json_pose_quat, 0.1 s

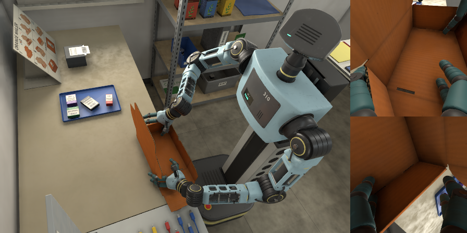R 461 -192 811, 52 -20 -83, 79 -24 56, 112, tips 19 -66 131, 19 66 131, -19 67 131, -19 -67 131. L 469 37 780, 33 -80 -49, -93 -37 -2, 105, tips 19 60 131, 19 -61 131, -19 -60 131, -19 60 131. Base. Camera 677 474 1794, -28 -56 -78, -95 29 13
{"right": {"position": [0.461, -0.192, 0.811], "rotation": [0.245, 0.773, 0.564, 0.157], "gripper": 0.112, "thumb": [0.019, -0.066, 0.131], "index": [0.019, 0.066, 0.131], "middle": [-0.019, 0.067, 0.131], "ring": [-0.019, -0.067, 0.131]}, "left": {"position": [0.469, 0.037, 0.780], "rotation": [0.276, 0.714, -0.486, 0.422], "gripper": 0.105, "thumb": [0.019, 0.060, 0.131], "index": [0.019, -0.061, 0.131], "middle": [-0.019, -0.060, 0.131], "ring": [-0.019, 0.060, 0.131]}, "base": [0.000, 0.000, 0.000]}

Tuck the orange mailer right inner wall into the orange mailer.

{"right": {"position": [0.460, -0.193, 0.809], "rotation": [0.253, 0.759, 0.582, 0.143], "middle": [-0.019, 0.066, 0.131], "ring": [-0.019, -0.046, 0.136]}, "left": {"position": [0.471, 0.042, 0.766], "rotation": [0.246, 0.703, -0.510, 0.430], "gripper": 0.104, "ring": [-0.019, 0.029, 0.133]}}
